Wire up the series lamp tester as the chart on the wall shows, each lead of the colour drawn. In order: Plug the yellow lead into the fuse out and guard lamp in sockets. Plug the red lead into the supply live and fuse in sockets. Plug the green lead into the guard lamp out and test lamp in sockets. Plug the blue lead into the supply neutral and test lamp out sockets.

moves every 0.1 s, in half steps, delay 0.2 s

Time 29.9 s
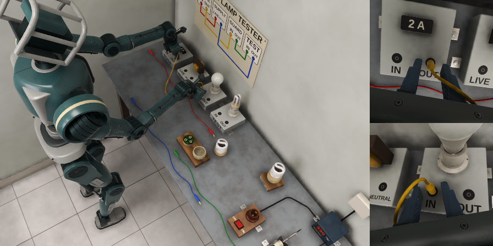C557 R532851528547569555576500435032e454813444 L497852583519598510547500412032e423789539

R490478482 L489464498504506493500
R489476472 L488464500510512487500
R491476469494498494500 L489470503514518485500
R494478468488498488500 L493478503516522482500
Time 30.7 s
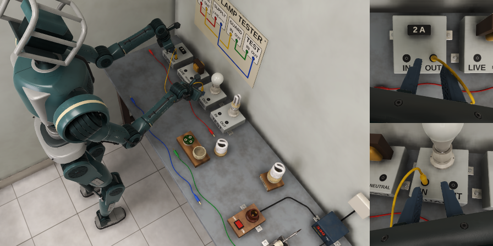C557 R529844519552568552576491436032e450818437 L493841583536591519532507405032e411805534

R501488475481498486500 L494486506525518482500
R501488475480498488500 L495486504525518482500
R501490475480496490500 L495486504525518482500
R501490475480496490500 L494486506528514482500
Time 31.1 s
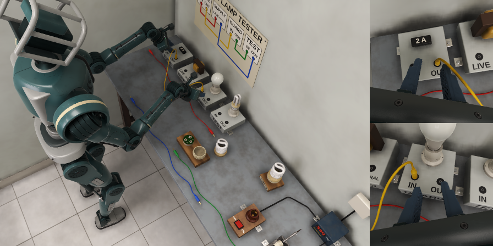C557 R529841514557569544576476440032e450819434 L492838584550582527521519404032e402813532

R501490475478498489500 L491486506531510484500
R502490473477498491500 L489486507532508487500
R504490474479496492500 L489484507532506489500
R504490474479496492500 L486484508535502493500
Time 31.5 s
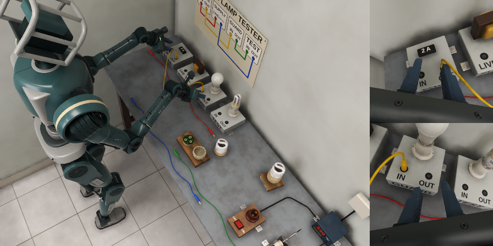C557 R529838508563570533574458447032e451820432 L491834586565566538513539409032e392819531

R503488472478496494500 L485484509535500496500
R503488472477496495500 L483486508535498500500
R503490472477496495500 L480486509534494506500
R503490472477496495500 L478486510533492511500e493508477
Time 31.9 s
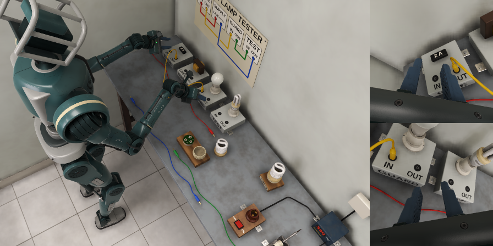C557 R530837503566571525573448456032e453819430 L488831587569553549513558419032e385822529

R504490470476496497500 L477488511529492518500
R505488468476498497500 L474492512523490523500
R504488467478498498500 L472492511518488528500
R504488467477496500500 L470492510512488531500
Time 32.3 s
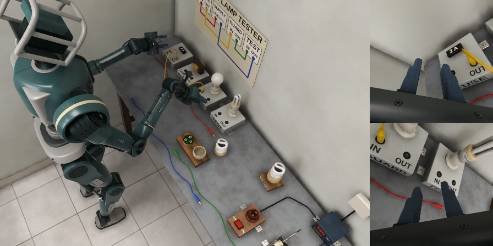C557 R531834496568572513572438470032e456818428 L483828590563543565510578439032e382824526

R506488464477496500500 L470494510508490533500
R505488461478496501500 L468496511504490535500
R504488458477494503500 L467496512500490535500
R505486456476494504500 L465496511497490536500
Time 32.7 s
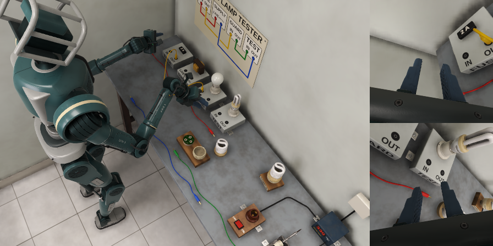C557 R532831489568573503572433482032e459817426 L477827592549547573498585447032e385823526

R508484453476496504500 L460496511495490535500
R510484450479496504500 L458496512492490533500
R510486452484496504500 L454496514490492531500
R507488458486498503500 L449496514490494531500
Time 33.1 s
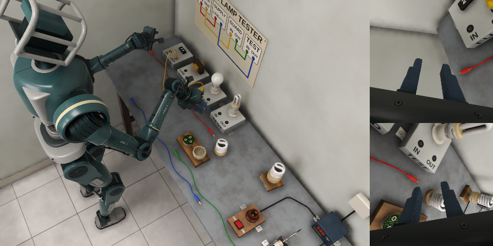C557 R533828478567574492574433498032e463816422 L468826594527559576477580445032e389821529

R506490466489500503500 L454496514494496525500
R504492479493500503500 L464498513497498517500
R502496489 L479500508
hold
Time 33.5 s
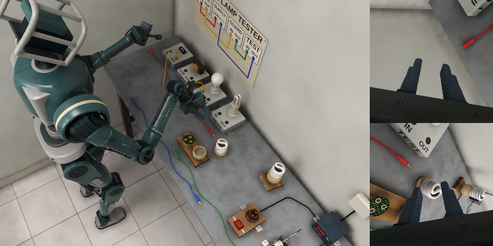C557 R535825469565574485576435507032e466815417 L458825597510568573463570439032e390819533

R501502498 L498500499500498500500
L500500500
hold
hold
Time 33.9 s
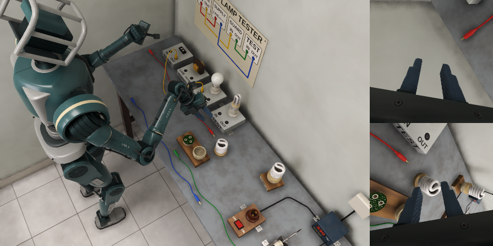C557 R535825468565575484576436508032e466815416 L455824598508569572461569439032e389819534

R503506502495496501510 L503506502500504504510
R509514505490492501500 L506514506501508510500
R514520508485488502500 L508524510501512517500
R515526509480484506500 L511528509501516522500
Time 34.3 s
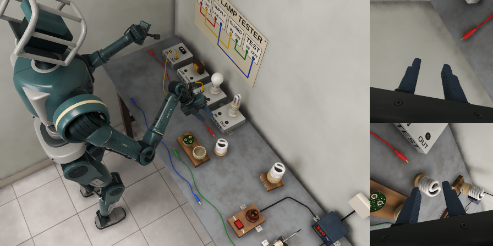C557 R536826468565575484576436511041e467814416 L456825598507569572458567439040e389819534

R515526509476482509500 L509528508500518526500
R512528507474480508500 L507528507499520528500
R510526506474480508500 L507530507499520528500
R509526505473480509500 L507528507499520528500
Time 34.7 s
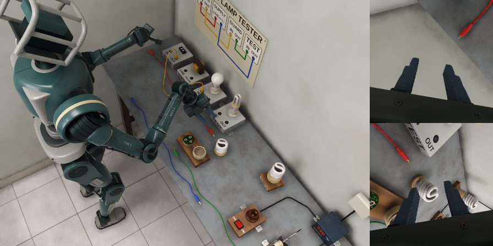C557 R539831470563575479577443530042e469812418 L458831600504570572440559446042e390817537

R509524505473480509500 L506526506498520529500
R509524505473478509500 L504526505498520529500
R507524504475478510500 L504528505499522528500
R505526503475480510500 L502528504498522527500
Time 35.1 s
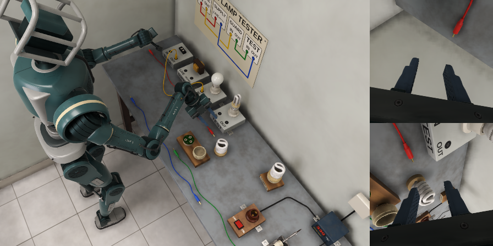C557 R541837471562574473574457552042e472810420 L459837601499571571421543456042e391815540

R505528503474480512500 L502530504497520528500
R505528503476480513500 L505530503497520528500
R505532503476480513500 L505532503498522527500
R505534503476480513500 L502536504496522526500
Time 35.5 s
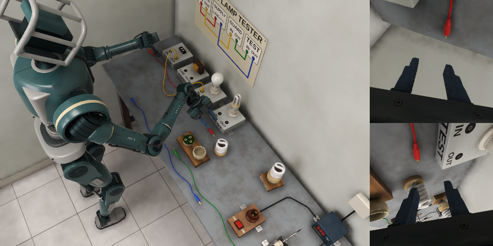C557 R542843472560573468567475570042e474807422 L460844602495572570408524469042e391814543

R502538501477482514500 L501542503496520526500
R502540501481484512500 L502544501495518523500
R502538501487490506500 L502540501498512515500
R500532500493494503500 L502534501
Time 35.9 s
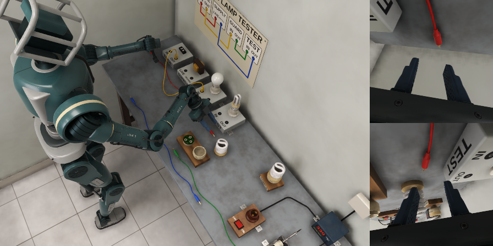C557 R543851472558573464557495582042e475806426 L460852603492573568401504484042e393812544

R500518500499498502500 L500520500
hold
hold
R500500500
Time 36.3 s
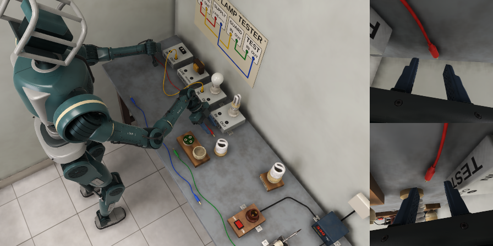C557 R543857472557573462554501584042e475805428 L460858603492573568401500488042e394812544

R500502500500500500487 L500502500500500500487
R502508501 L503508499497500501500
R502516504 L504514500
R502520504 L503520502
R502522504 L502522501
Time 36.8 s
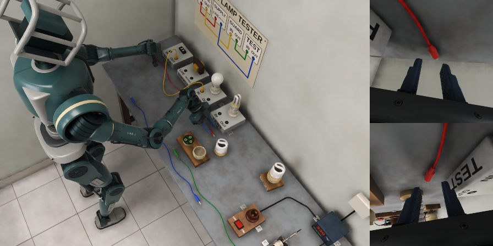C557 R543857472557573463554500584030e474805429 L460859603491573568401500488029e395812544

R502520501 L500518500
R500516500 L500514500
R500510500 L500510500
R500506500 L502506501
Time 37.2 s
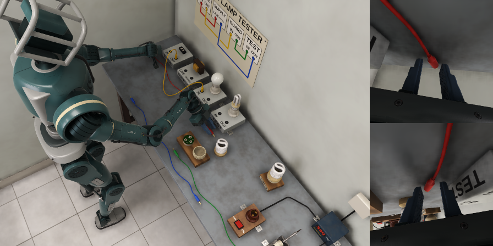C557 R544862473557573463554500584029e474805431 L461863603491573567401500488029e396811543

hold
hold
R500504500500500500471 L500504500500500500471
hold
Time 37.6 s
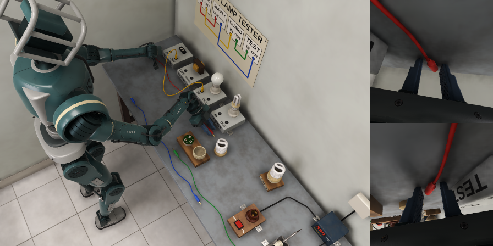C557 R544863473558573463554500584029e473805432 L461865603491573567401500487029e396811543

hold
hold
hold
hold
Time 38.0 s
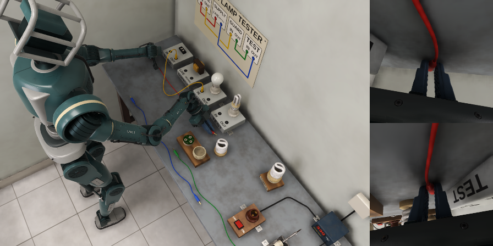C557 R544863473558573462554500584011e473805432 L461865603491573568401499487012e396811543

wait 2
R498488499 L491494492498498499500
R495468497502498501500 L478486482498496499500
R483444490 L458480470500494500500
R468434480500496500500 L442482457500494500500
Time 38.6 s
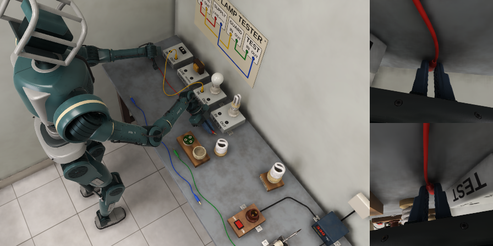C557 R543861473558573463554500584011e473806431 L460864602491574567401500487011e395812543

R452444471498494499500 L434486450500494500500
R439460463498494499500 L431488451500492500500
R430476457500494500500 L429492452500492500500
R425488454499496502500 L428494454
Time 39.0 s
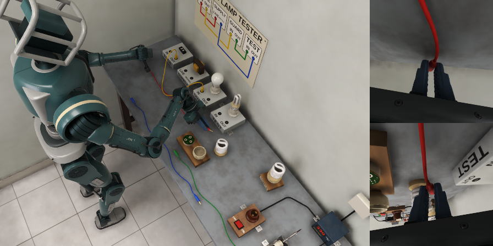C557 R535849468559573466551499586011e474808419 L447860592489574567401500483011e383818541

R422496455497496501500 L431494456500496500500e435518477
R426500457498498499500 L440494461502494497500
R439498463505502496500 L462490474505492484500
R456492473512506491500 L486486489508490475500
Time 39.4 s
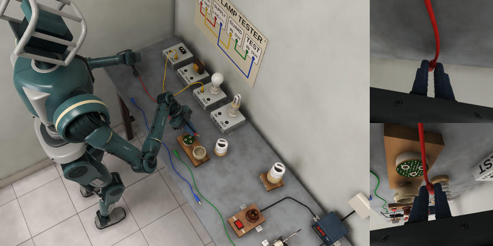C557 R519846459560573468547500588011e469813405 L432858582487574566402501479011e368822537

R476490485520510486500 L499482497509488470500
R490488497524512484500 L505482496508488467500
R497486501528512482500 L505482496506490466500
R498486503531512484500 L505482496505492465500
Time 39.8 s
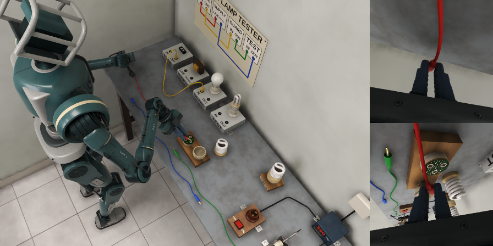C557 R510845454564572472550489586011e464815395 L429855580494572570405518473011e359824533

R498486503533512485500 L505480496504492467500
R501486503532510487500 L507480497502490466500
R502486504532510487500 L507480497499492467500
R501486505532510489500 L508480495498492466500
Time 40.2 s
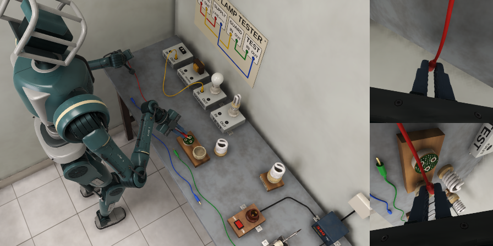C557 R510841454571569484555461574011e460816391 L430850579508568573417545467011e354825530

R500484507534510490500 L508480495498492466500
R501484505536510491500 L509482494495492466500
R501486505535510493500 L509480494492494467500
R500486507534508495500 L510480495492494467500
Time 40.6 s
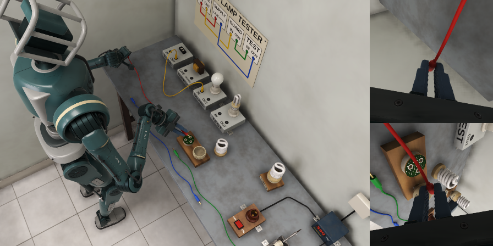C557 R510838455575566495556440556011e456817386 L432846578521565573434564461011e350825526

R500486507534508498500 L510480495492494467500
R501486505536508499500 L510480495489494468500
R501486505537508501500 L509480494487494468500
R499486506536508503500 L510480492484494469500
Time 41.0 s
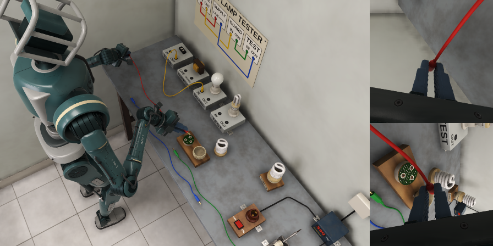C557 R510835457577563507558426534011e451818382 L434841577534563570453576454011e346825522

R500486507535508505500 L510482492483494471500
R499486509535508505500 L511482493481494470500
R499486509535506507500 L512480491480494471500e503502480
R499486509535506512500 L511480490479494473500e505504480
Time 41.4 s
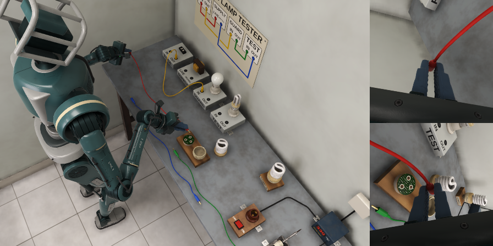C557 R510832458576562519561421510011e447818379 L437837575545562564474578443011e345825518

R499486506534508514500 L511480490478496475500e507504485
R499486506532508513500 L512482491475496475500e508502491
R500486507532508513500 L513480489475494475500
R499486509533508515500 L513480487474494477500
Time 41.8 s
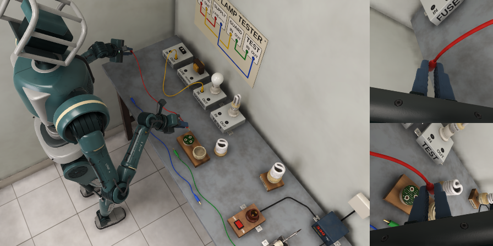C557 R510828460572562531568428486011e443818377 L439833573555562556492571430011e345826515

R498486508532506517500 L513480487473494479500
R498486508531506519500 L513478489473494479500
R498486508530508520500 L514480488472496481500
R499486509530508520500 L514480485471496482500
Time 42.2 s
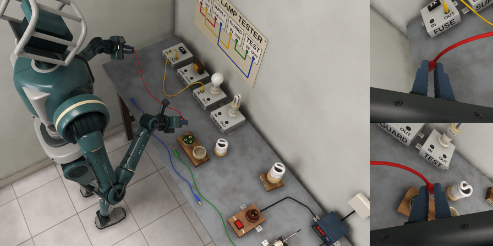C557 R510825462567561542574442466011e440819377 L442828570563562546507555417011e348827513

R498486511529506522500 L515480483468494483500
R498486508528506524500 L516478482468494483500
R498486508525508525500 L517480480469496486500
R496486510525508525500e495510523 L518480478468496487500
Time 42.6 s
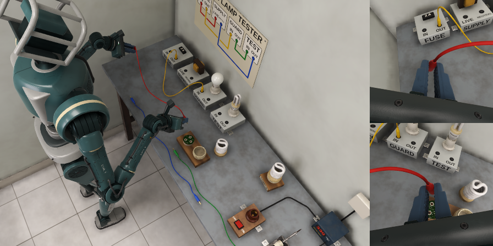C557 R509822464559561552580465451011e439820378 L445824567570562535517533407011e353827512

R495486511523508523500 L520480479470494488500
R495486509521506522500 L519480476473494491500
R496490507516504519500 L515486479478496494500
R497492505511504513500 L511490486486498496500
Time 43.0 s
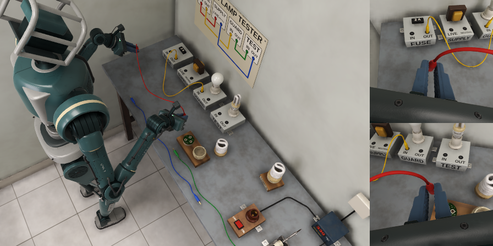C557 R509819466551561560581489442011e438822382 L449819562575562524523509403011e361828510

L507496493492500498500
hold
hold
hold
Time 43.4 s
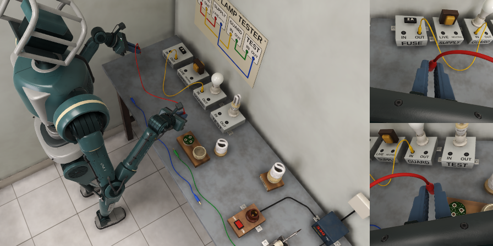C557 R508818466547561563580500440011e438822384 L452817559576562519524499403011e365828509

hold
hold
hold
hold
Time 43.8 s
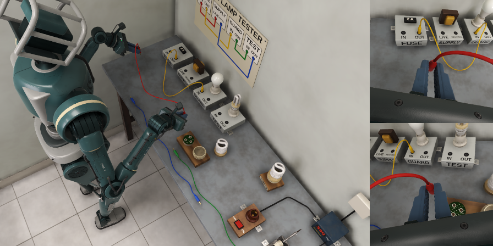C557 R508818466547561563580500440011e438822384 L452817559577562519524499403011e365828509

hold
B505505500
B512513500
B518521500
B520523499
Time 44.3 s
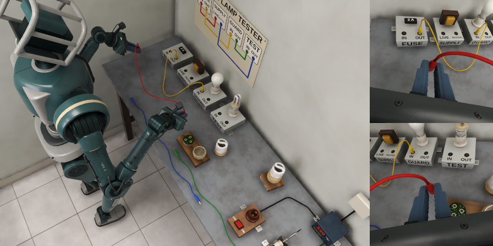C557 R508818468548561563580500440011e438822385 L452817561577561519524500403011e365828510

B518520499
B512513500
hold
hold
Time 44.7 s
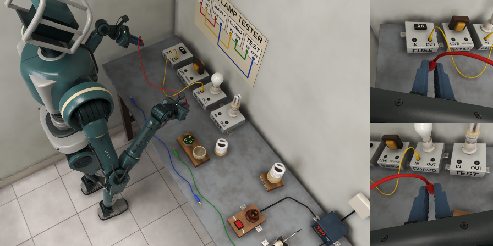C557 R511818480548562563580499440011e440822397 L454818573577562518524499403011e368828522

hold
R500500500
hold
hold
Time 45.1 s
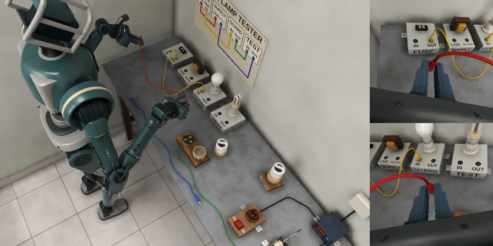C557 R511818480548561563580500440011e441822398 L454817573577562519524499403011e368828523

hold
hold
hold
hold
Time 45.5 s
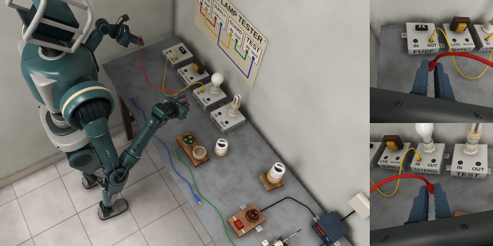C557 R511818481548561563580499440011e441822398 L454817573577562519524499403011e368828523

hold
hold
R500498516 L505502503
R499496537 L512504507
R498496562 L521508512
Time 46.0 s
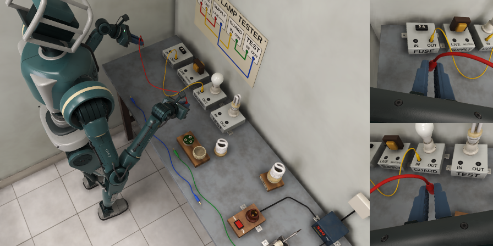C557 R511818481548561563580499440011e441822398 L454817573577562519524499403011e368828523

R497496582 L527512517
R497494597 L536516522
R498494604 L541520525
R498496604 L544522527
